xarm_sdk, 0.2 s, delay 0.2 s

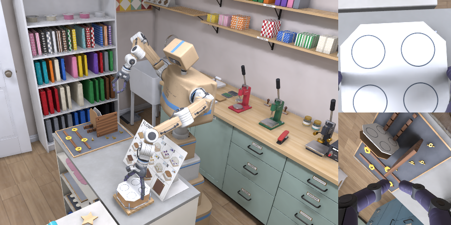R 423 -203 1192, 42 -7 -91, -69 62 -37, 12, tips 0 -15 146, 0 14 146. L 577 488 946, 34 6 -94, 17 -98 0, 126, tips 0 81 142, 0 -82 142. Base. Camera 1003 1562 2031, -44 -76 -48, -88 47 5
right.set_servo_cartesian([422.7, -202.5, 1191.7, -157.8, 12.1, -127.3])
right.set_gripper_position(81)
right.move_thumb(0.0, -14.9, 145.9)
right.move_index(0.0, 13.7, 146.1)
left.set_servo_cartesian([577.0, 487.6, 945.7, 180.0, -20.1, 10.0])
left.set_gripper_position(850)
left.move_thumb(0.0, 81.0, 142.2)
left.move_index(0.0, -82.1, 141.8)
base.move(0.0, 0.0, 0.0)

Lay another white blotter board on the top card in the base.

right.set_servo_cartesian([421.9, -204.7, 1191.6, -157.8, 12.1, -127.3])
right.set_gripper_position(86)
right.move_thumb(0.0, -14.6, 145.6)
right.move_index(0.0, 14.2, 146.0)
left.set_servo_cartesian([576.6, 484.7, 947.1, 180.0, -20.1, 10.0])
left.move_thumb(0.0, 75.7, 144.2)
left.move_index(0.0, -73.0, 145.8)
